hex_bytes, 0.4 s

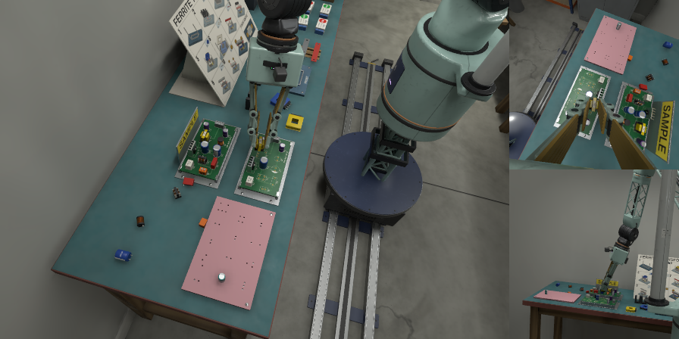R 67 671 542, -6 94 -34, -100 -5 5, 21. Base. Camera 772, 6 84 55, 100 -7 0

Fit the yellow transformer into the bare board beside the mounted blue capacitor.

7267939097D47D2A83FF8800800800
